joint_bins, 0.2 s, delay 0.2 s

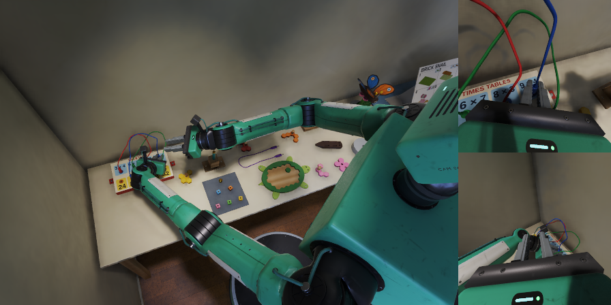R joints 46 21 -67 100 6 -44 -132, 668 64 300, 76 53 -37, 58 -82 0, 22. L joints 44 -5 -1 27 55 -53 94, 790 41 57, 39 -71 -59, -88 -48 1, 10. Torso joints 788. Base. Camera 217 380 1108, 28 -45 -85, -79 -61 6

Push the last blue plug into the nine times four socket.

128 128 128 128 128 128 128 51 128 128 128 128 128 128 128 0 128 128 128 128
